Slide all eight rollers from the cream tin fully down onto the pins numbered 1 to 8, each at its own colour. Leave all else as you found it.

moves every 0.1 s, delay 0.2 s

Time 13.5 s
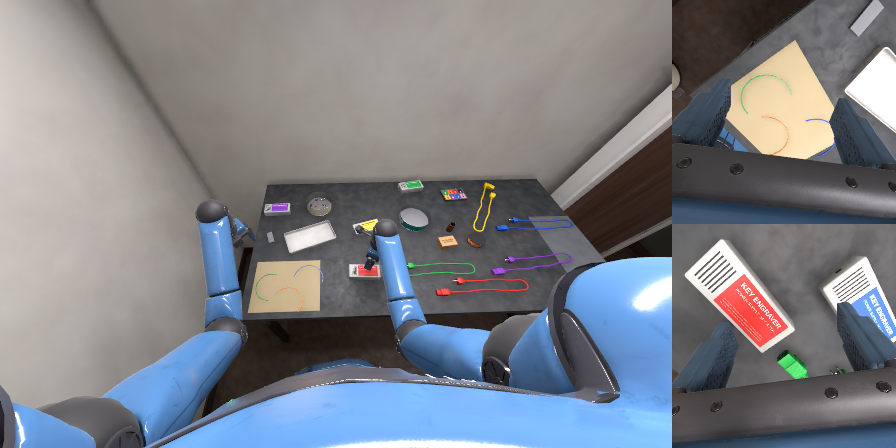C553 R540705358496599512546491588094e551652272 L417675352497599512567493574094e437645272 E491553

hold
B502498503
B506495510
B512490519
B519485528
L501501503 B525480535
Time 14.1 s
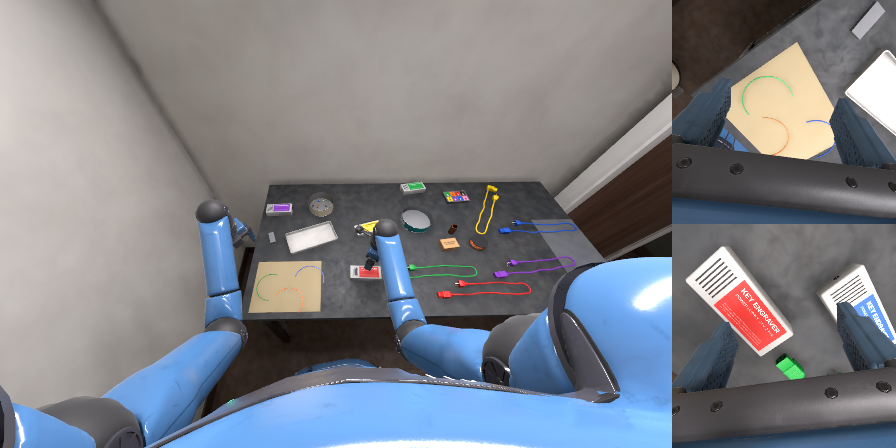C553 R540705359496599512546491588094e551652273 L417675353497599512567493574094e437645274 E491553

R501502503 B528477541
B531475547
B533474549
B534474550
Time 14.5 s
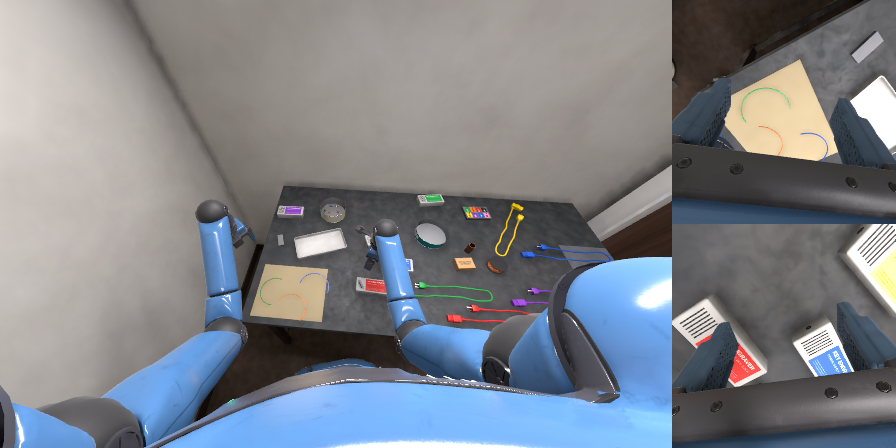C553 R539705358496599512546491588094e550652272 L417675352497599512567493574094e436645272 E491553

B532475549
B530476546
B527478540
B523482534
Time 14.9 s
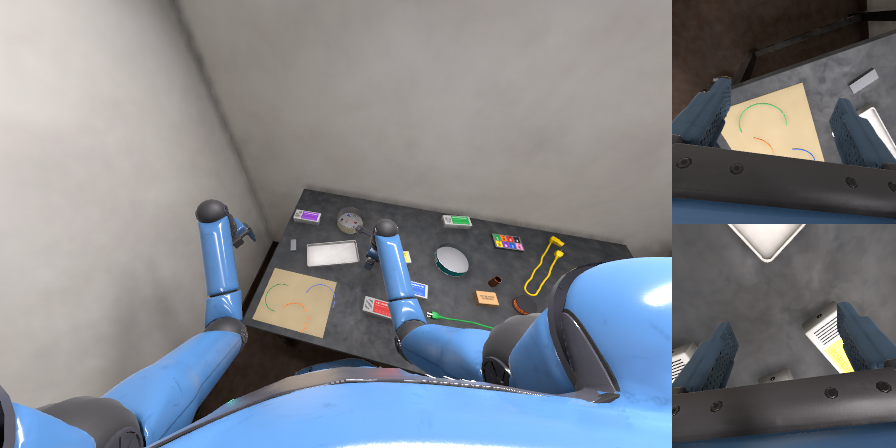C553 R539705358496599512546491588094e551652272 L417676352497599512567493574094e437645272 E491553

B517486526
B510491516
B504496507
hold
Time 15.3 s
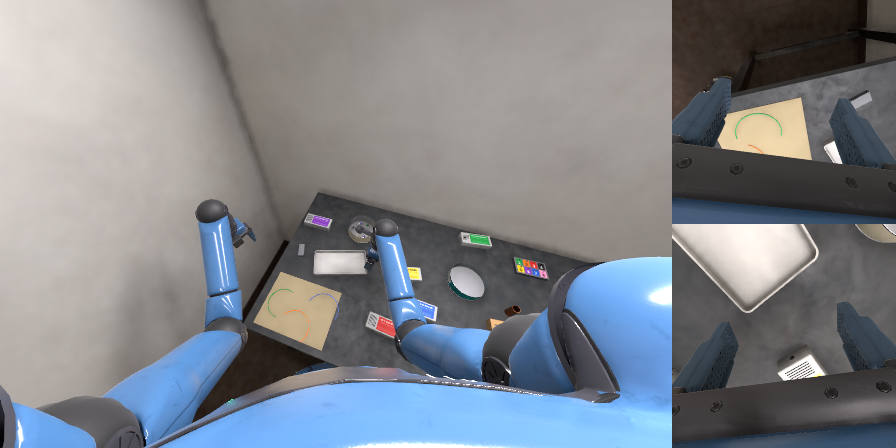C553 R539705358496599512546491588094e550652271 L417676352497599511567494574094e436645271 E491553

hold
hold
hold
hold
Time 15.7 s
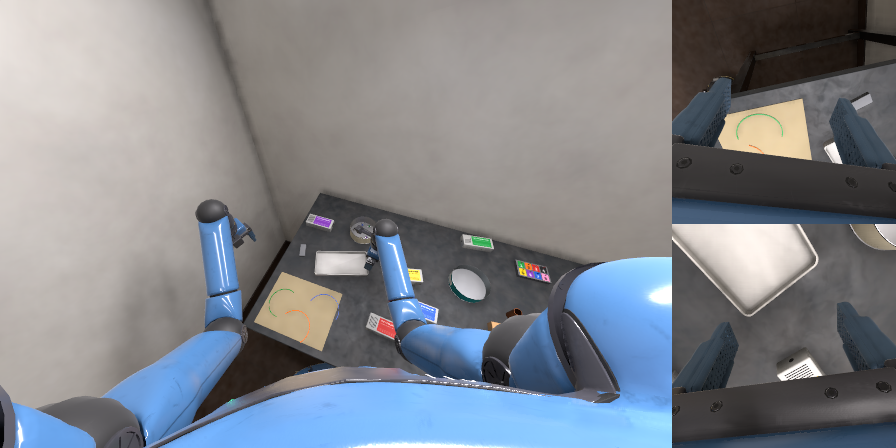C553 R540705359496599512546491588094e551652273 L417675352497599512567493574094e437645273 E491553

E493498
E471491
E438480
E408471
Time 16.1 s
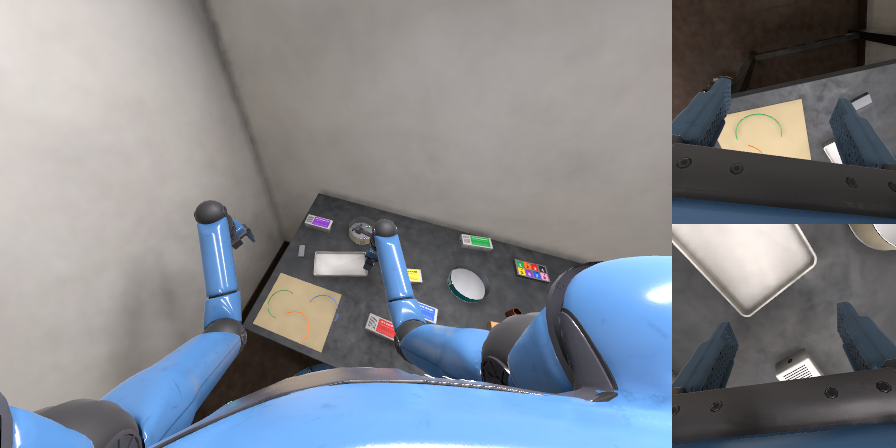C552 R535705359495599512543491590094e549652273 L412676349497599512564493576094e435645270 E489552

E391465
E393466
E414473
E448484
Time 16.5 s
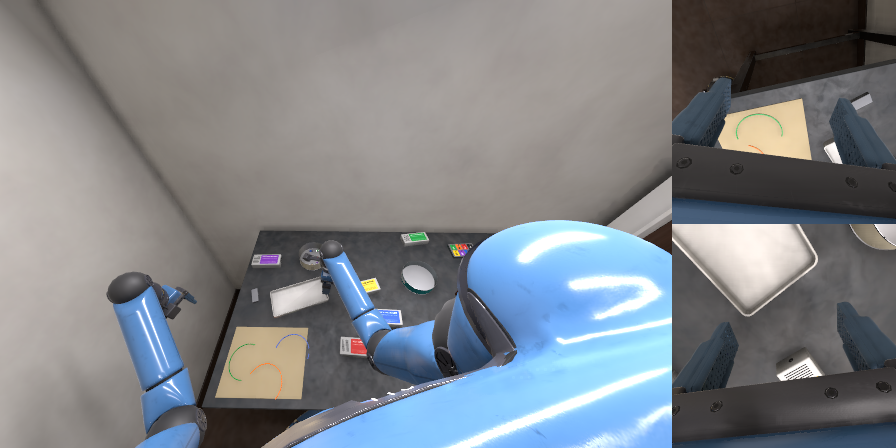C544 R478708360491599509501491600094e526655287 L371679299492599509527493596094e424648237 E464545

hold
hold
hold
hold
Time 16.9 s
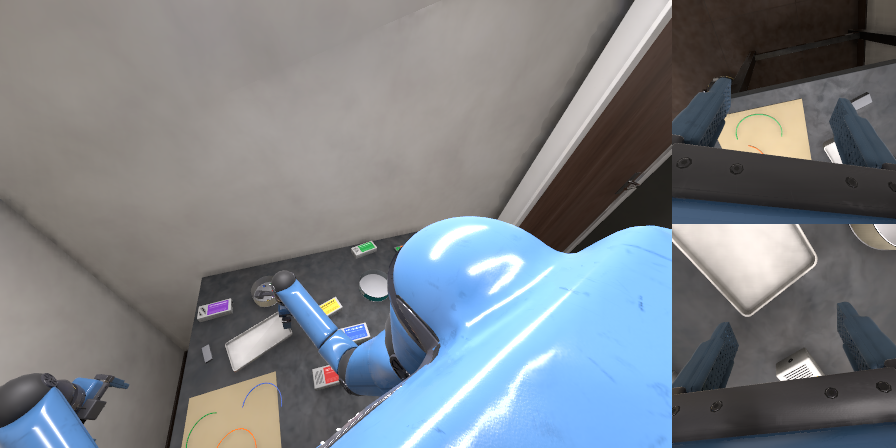C541 R454709353490599507484491598094e515656290 L360680274491599508509493599094e424649222 E454541

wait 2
R498496502501496500460 L499498500501500501500
R496491506501490500460 L499497501503500503500
R492485511502481500460 L498495501505500506500
R489480515504474500500 L497492501506500508500
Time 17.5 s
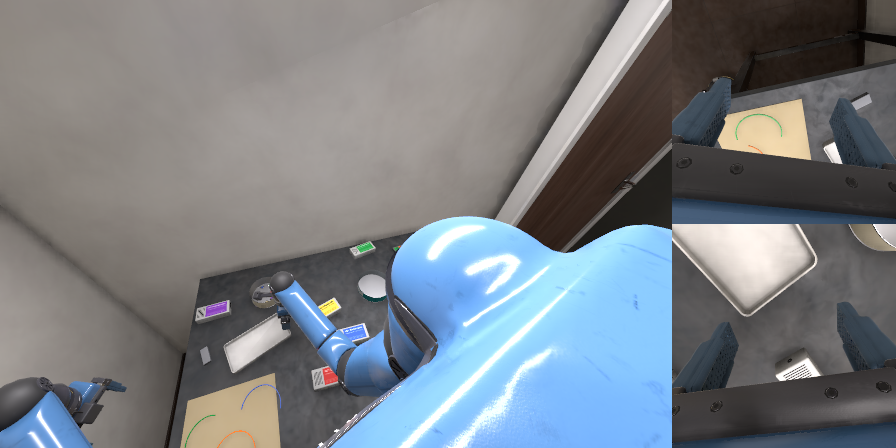C541 R453708353489599508479490597094e514656291 L359679274489599509509492599094e424650221 E454541

R487475517505471500460 L496487502508500511500
R486473518505469500460 L496483502511500513500
R485473518506468500460 L497477500512499515500
R484473517506468500500 L498472499513499516500
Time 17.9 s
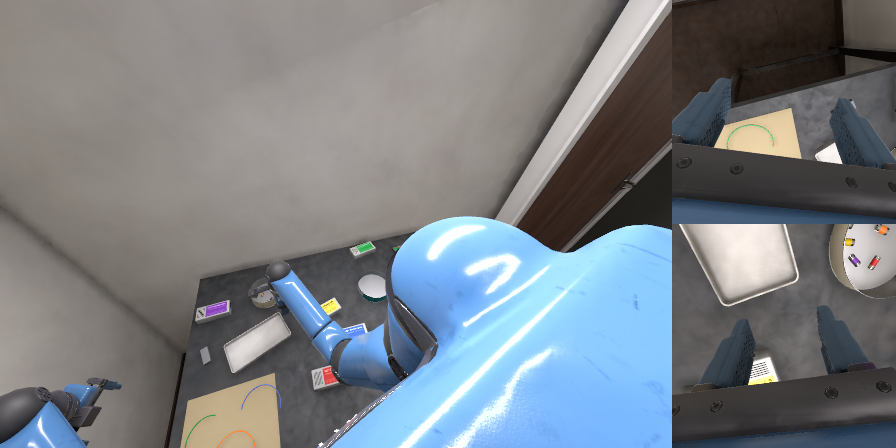C541 R448699360486599508443485580054e509653298 L358675275475595520511483598094e430653217 E454541

R484473517506468500500 L501468498513500516500
R484473517507468500500 L502466497513500516500
R484473516507467500500 L503465496512500516500
R484473516507468499500 L505466495511500514500
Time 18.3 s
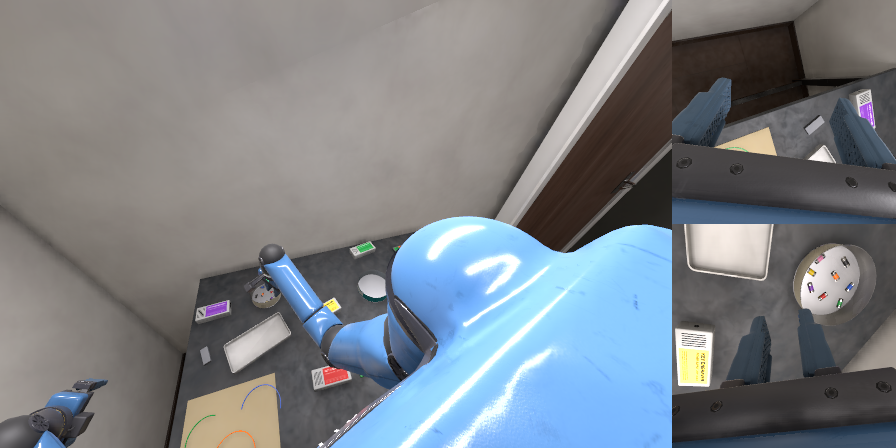C541 R441687368481598510411479542015e503649305 L358662274454581537517467593094e439657209 E454541

R484473516508468499500 L506469494509500512500
R484473514508468500500 L506473495508499510500
R484473514509469500500 L504481496506499507500
R484474514509469499500 L503489497503500504500
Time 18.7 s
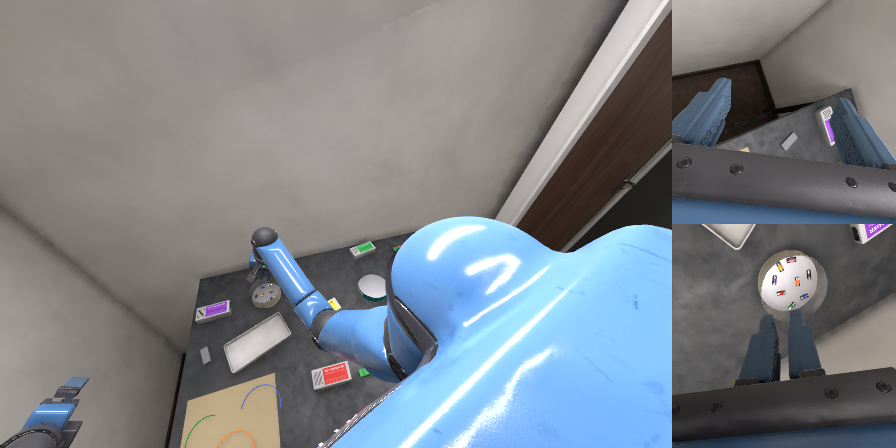C541 R434675375477597511403478491014e496643313 L360648271439563548524457587094e447659203 E454541

R484474513509468498500 L501494499
R484473513510468499500
R484473513510469499500
R485474512510470499500
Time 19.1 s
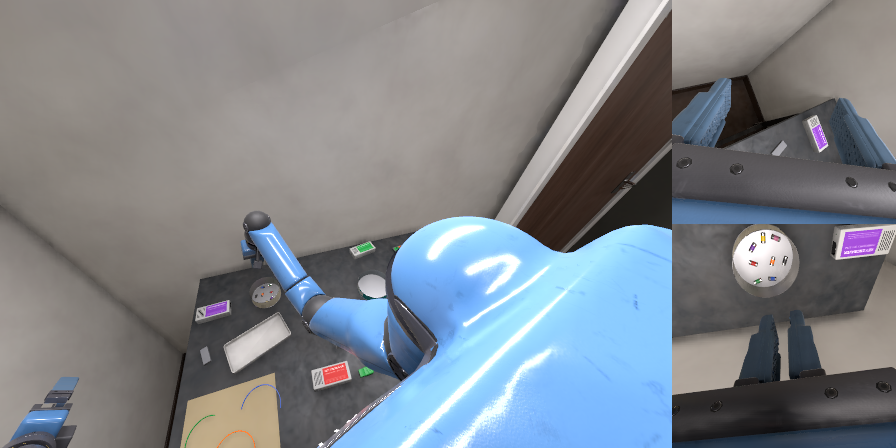C541 R427663381473596512419484444014e491637319 L361643271436557550526455585094e448659202 E454541

R488477510509474499500
R490481508508478499500
R493487505506485499500
R496492503503491499500
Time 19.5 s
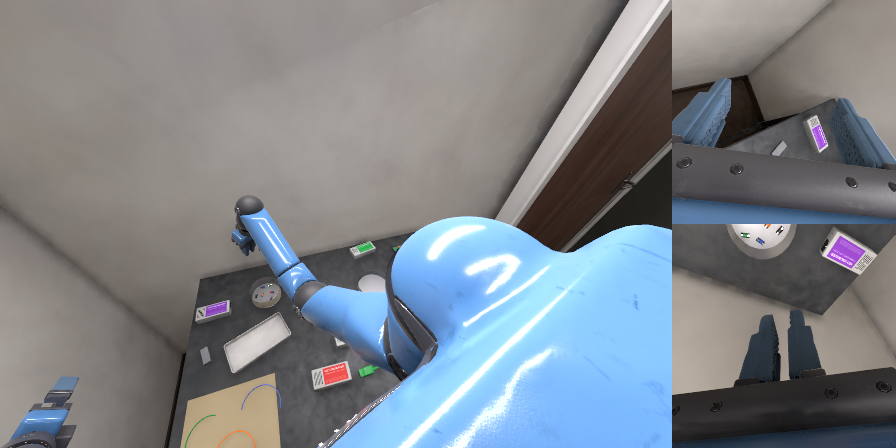C541 R421653386470594513449496414014e486630324 L361643271436558550526455585094e448659202 E454541

R499496501501496500500
hold
hold
hold
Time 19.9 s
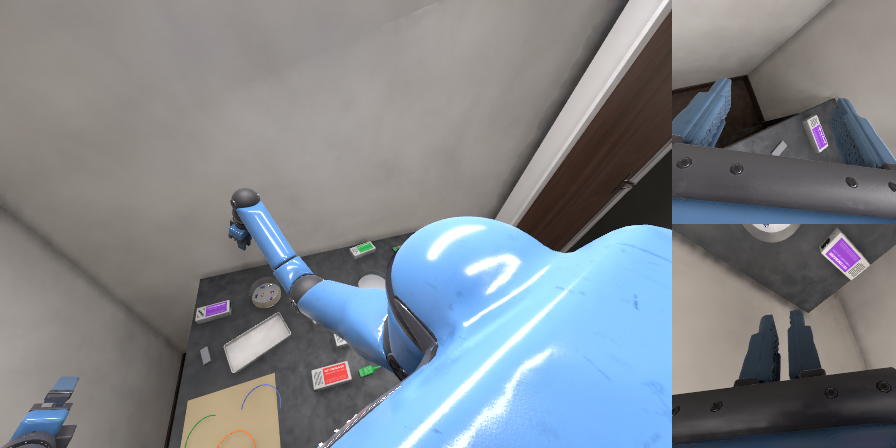C541 R419650387469594513460500408014e485629325 L361643271436558550526455585094e448659202 E454541

R500500500
hold
L500500499
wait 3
R500500500 L500501500
R500504500e500505500 L500504500e501505499
R500509500e500510500 L500509500e501510500
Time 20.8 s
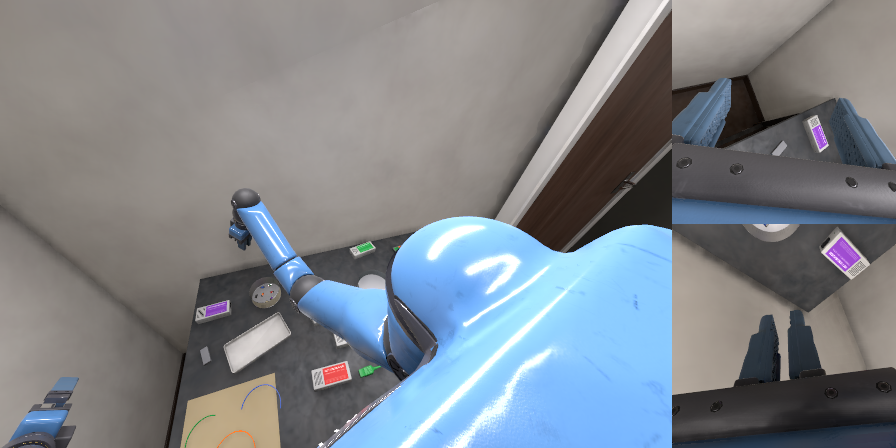C541 R419650387468594513460500408014e485629325 L361643270436558550526455585094e448659202 E454541

R500514500e500516500 L500514500e500515500
R500518500e500519500 L500518500e501519499
R500523500e500522499 L500522500e502521498
R500525500e501522498 L500524500e503521497
